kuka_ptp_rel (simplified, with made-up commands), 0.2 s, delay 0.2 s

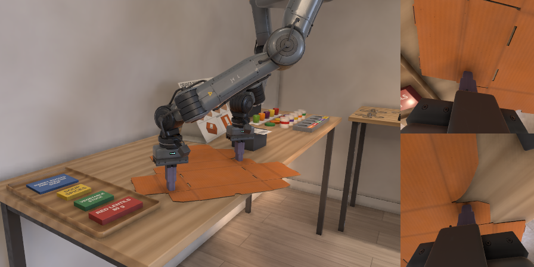R joints -17 6 -50 83 24 -66 113, 164 -18 15, 0 0 -100, -100 -8 0, 0. L joints 18 7 -21 49 -28 -61 -42, 462 192 15, 0 0 -100, -100 -9 0, 0. Torso joints 729. Base. Camera 612 1085 402, -25 -94 -24, -97 25 2

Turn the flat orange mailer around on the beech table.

R: PTP_REL {A1 -0.28, A2 1.63, A3 1.68, A4 1.22, A5 -3.58, A6 0.15, A7 -2.63}
L: PTP_REL {A1 -3.44, A2 0.52, A3 2.41, A4 3.99, A5 0.07, A6 -1.23, A7 3.03}
